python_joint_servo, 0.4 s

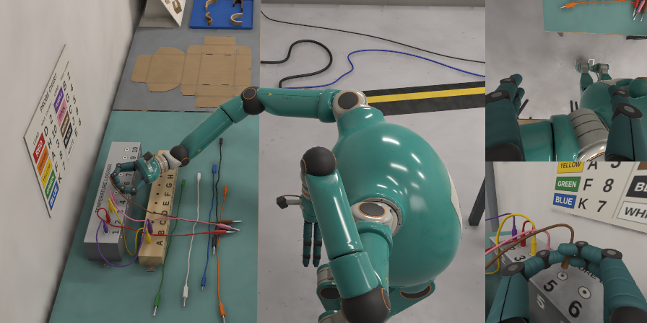R joints 94 45 -91 62 -86 -27 -105, 792 -69 132, 80 60 3, 58 -78 26, 0, tips 0 -9 130, 12 -2 128, -12 10 133. L joints 115 106 -32 132 -33 115 -17, 224 291 350, 0 0 -100, 0 -100 0, 126, tips 0 75 145, 12 -74 147, -12 -74 147. Torso joints 413. Base. Camera 348 1209 1449, 3 -73 -69, -100 -4 0
right.servo_j([1.641, 0.789, -1.582, 1.081, -1.505, -0.472, -1.841])
right.gripper.move(0.000)
right.move_thumb(0.000, -0.009, 0.130)
right.move_index(0.012, -0.002, 0.128)
right.move_middle(-0.012, 0.010, 0.133)
left.servo_j([2.010, 1.858, -0.563, 2.302, -0.574, 2.014, -0.303])
left.gripper.move(0.126)
left.move_thumb(0.000, 0.075, 0.145)
left.move_index(0.012, -0.074, 0.147)
left.move_middle(-0.012, -0.074, 0.147)
torso.move(0.413)
base.move(0.000, 0.000, 0.000)

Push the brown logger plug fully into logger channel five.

right.servo_j([1.628, 0.767, -1.593, 1.045, -1.534, -0.491, -1.807])
right.move_thumb(0.000, 0.010, 0.115)
right.move_index(0.012, -0.012, 0.120)
right.move_middle(-0.012, -0.015, 0.115)
left.servo_j([2.010, 1.855, -0.564, 2.301, -0.576, 2.014, -0.302])
